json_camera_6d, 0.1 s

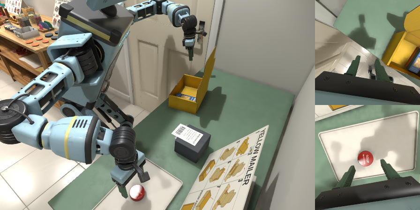R -85 274 685, 6 80 59, -57 51 -64, 74. L 212 -302 1247, 16 79 59, -24 62 -75, 42. Base. Camera 715, 0 -77 -64
{"right": {"position": [-0.085, 0.274, 0.685], "rotation": [0.818, 0.301, -0.490, -0.572, 0.512, -0.641], "gripper": 0.074}, "left": {"position": [0.212, -0.302, 1.247], "rotation": [0.957, 0.019, -0.290, -0.239, 0.616, -0.750], "gripper": 0.042}, "base": [0.000, 0.000, 0.000]}

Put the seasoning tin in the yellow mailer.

{"right": {"position": [-0.077, 0.287, 0.697], "rotation": [0.818, 0.302, -0.490, -0.573, 0.512, -0.640], "gripper": 0.074}, "left": {"position": [0.212, -0.301, 1.247], "rotation": [0.957, 0.019, -0.290, -0.239, 0.617, -0.750], "gripper": 0.042}, "base": [0.000, 0.000, 0.000]}
